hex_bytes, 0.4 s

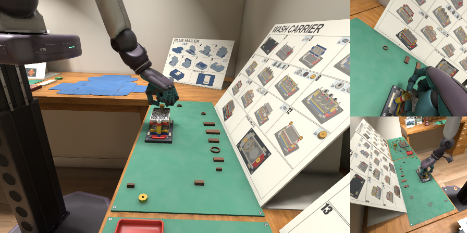R -37 238 630, -1 100 0, 99 1 -12, 8, tips 15 31 106, 22 63 109, 7 44 72, -10 41 65, -22 40 58. Base. Camera 1186, 1 39 92, 100 -3 0

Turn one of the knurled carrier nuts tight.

800800800800800800FFF8008567FC80079F7F0800800800800800800800800800800800800
